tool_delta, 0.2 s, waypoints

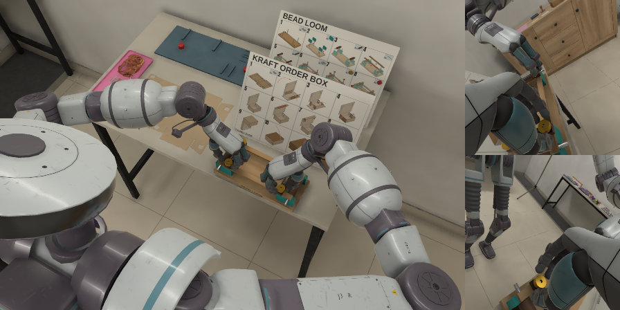R 99 1161 607, -1 100 1, -100 -1 0, 29, tips 21 33 153, 34 82 155, 9 82 155. L -67 1167 708, 0 100 -1, -91 0 42, 28, tips 22 -34 153, 34 -83 155, 9 -83 155. Base. Camera 2068, -4 85 53, 100 5 0

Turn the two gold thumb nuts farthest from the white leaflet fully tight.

R500501506500502471501t500500500i500500500m500500500 L500500502500500501501t500501500i500500500m500500500 B500500500
